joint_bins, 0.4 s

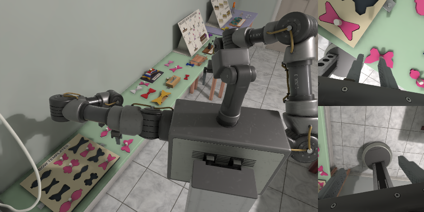R joints 149 -8 -132 98 -29 50 -157, 457 11 1310, 0 0 -100, 0 -100 0, 110. L joints 56 90 -78 136 -77 -18 48, 250 492 1004, -1 6 -100, 100 6 -1, 32. Torso joints 882. Base. Camera -476 122 1953, 73 14 -66, 19 -98 0

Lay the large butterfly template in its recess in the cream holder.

128 128 128 128 128 128 128 255 119 106 125 103 142 123 86 74 128 128 128 128
